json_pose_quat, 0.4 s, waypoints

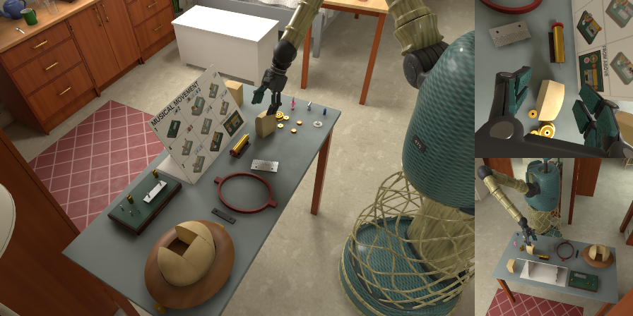R 571 -445 960, 39 12 -91, 46 -88 8, 77. Camera 841 638 1838, -9 -68 -72, -98 20 -7
{"arm": {"position": [0.571, -0.445, 0.960], "rotation": [0.010, -0.948, -0.241, -0.207], "gripper": 0.077}}

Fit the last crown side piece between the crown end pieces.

{"arm": {"position": [0.544, -0.486, 0.950], "rotation": [0.046, -0.951, -0.228, -0.201]}}
